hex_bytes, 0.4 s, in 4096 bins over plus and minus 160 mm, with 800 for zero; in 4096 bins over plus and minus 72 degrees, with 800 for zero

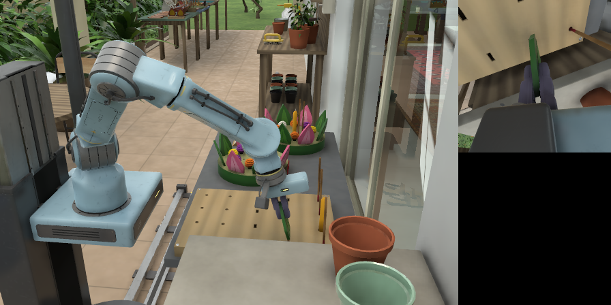R 119 540 879, 28 96 -3, 95 -28 -12, 6. Base. Camera 629, 0 40 92, 100 1 0

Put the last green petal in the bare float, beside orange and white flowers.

B128686FE80D75DA1DE38800800800
